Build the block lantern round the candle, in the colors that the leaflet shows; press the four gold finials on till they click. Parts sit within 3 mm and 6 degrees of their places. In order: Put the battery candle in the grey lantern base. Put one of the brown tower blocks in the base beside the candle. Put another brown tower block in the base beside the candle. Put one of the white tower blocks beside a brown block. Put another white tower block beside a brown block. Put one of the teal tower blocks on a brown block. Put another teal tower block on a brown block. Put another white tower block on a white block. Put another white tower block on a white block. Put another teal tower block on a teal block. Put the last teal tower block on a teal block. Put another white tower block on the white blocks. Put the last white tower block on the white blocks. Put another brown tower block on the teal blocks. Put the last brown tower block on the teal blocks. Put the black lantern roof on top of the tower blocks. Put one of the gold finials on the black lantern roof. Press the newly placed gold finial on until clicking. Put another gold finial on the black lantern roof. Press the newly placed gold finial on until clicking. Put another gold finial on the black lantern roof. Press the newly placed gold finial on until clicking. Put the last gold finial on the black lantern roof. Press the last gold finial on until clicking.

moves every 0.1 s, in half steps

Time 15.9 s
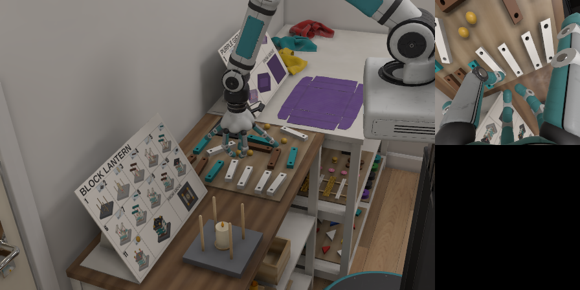C532 R507733619500600499473499404026t500478645i610464631m513518646r488516646l389464631e549578604

R519528607503516500500t500499501i501500499m500500501r499501500
R519528607501516499500m501501501
R519528607500516500500
R520528606501516501500i502499498
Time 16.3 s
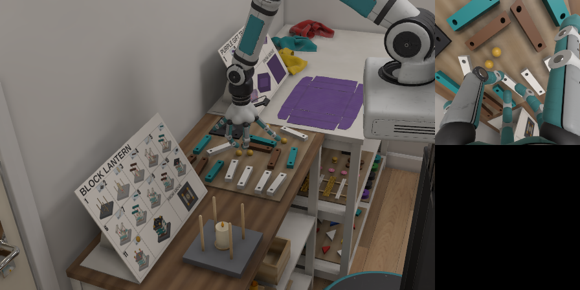C532 R510740642500600499462499408030t500477647i611464631m513518647r487518646l388464630e550585619

R520528606503512500500
R518526600503510500500i502499498
R514522581
R510516559500502500500
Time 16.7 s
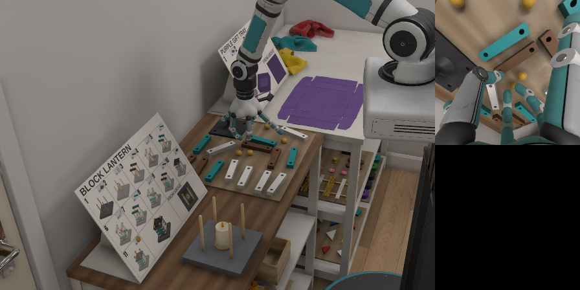C532 R514745662500600500456500410030t500477647i613463629m513518647r487518646l388464630e553593631

R506506530
R502500509
hold
hold
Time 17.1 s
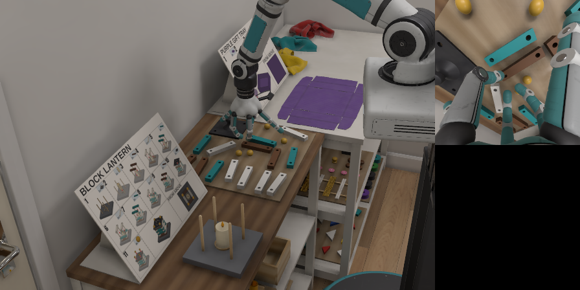C532 R514746664500600500456500410030t500477647i613463629m513518647r487518646l388464630e554595633

hold
hold
R500498497
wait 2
R501498499
hold
R501502499
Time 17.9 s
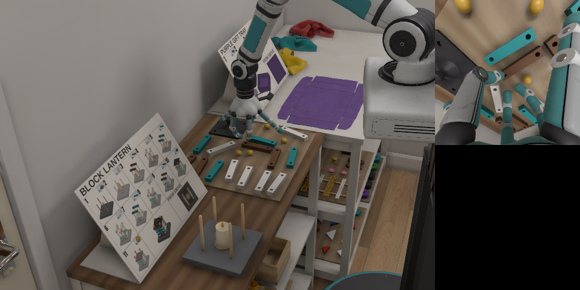C532 R514746664500600500456500410030t500477647i613463629m513518647r487518646l388464630e554595633

R501518499
R501536499t500502500m499499500r501499500
R501544499t500505500m497496500r503497500
R503542500t500505500
